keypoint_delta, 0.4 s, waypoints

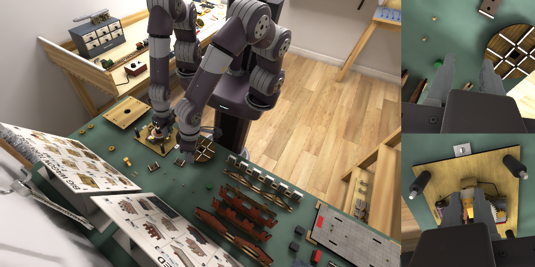R -144 676 565, 0 100 -1, -57 -1 -82, 17. L -30 616 406, 0 100 0, 21 0 98, 34. Base. Camera 1508, 1 77 64, 100 -1 0

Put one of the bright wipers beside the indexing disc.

R497511499495500495506501510 L500500500500500500500500500 B500500500
